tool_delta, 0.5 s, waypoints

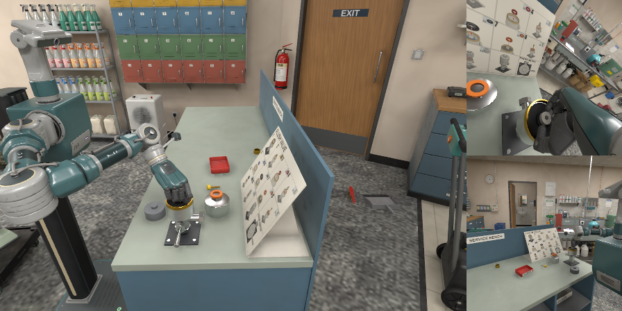R -175 509 670, 2 100 0, 77 -1 -64, 18, tips 16 23 106, 17 69 107, 6 43 69, -9 40 61, -20 39 55. Base. Camera 648, 0 46 89, 100 1 0

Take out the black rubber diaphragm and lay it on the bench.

R500500489500500500485t500502499i500495499m500500496r499501497l500501499 B500500500
